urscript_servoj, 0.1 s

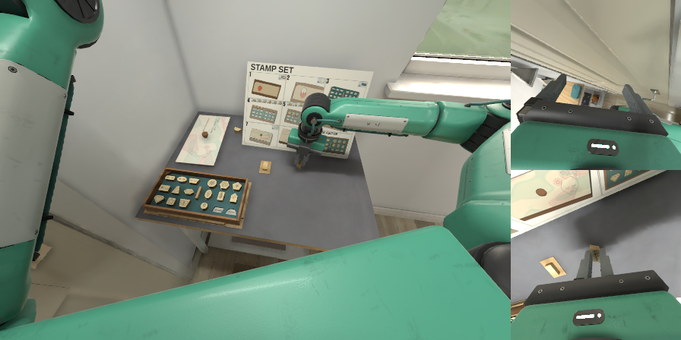R joints 85 57 -94 117 -96 84 -86, 507 -265 42, 0 1 -100, -55 -84 0, 15. L joints 119 -16 4 78 -140 -113 -73, 238 294 767, -39 76 -52, 68 -15 -72, 110. Torso joints 534. Base. Head -12 52. Camera 128 -19 538, 60 -13 -79, -21 -98 0
servoj([1.4866, 0.9917, -1.6401, 2.0395, -1.6764, 1.4629, -1.5056]) # right
rq_move(220) # right
servoj([2.0734, -0.2751, 0.0643, 1.3637, -2.4494, -1.9751, -1.2776]) # left
rq_move(0) # left
set_torso([0.534])
set_base([0.000, 0.000, 0.0000])
set_head([-0.2148, 0.9077])

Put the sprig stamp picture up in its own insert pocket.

servoj([1.5135, 0.9108, -1.6019, 2.0973, -1.6406, 1.5171, -1.1713]) # right
rq_move(233) # right
set_base([0.000, 0.000, 0.0004])
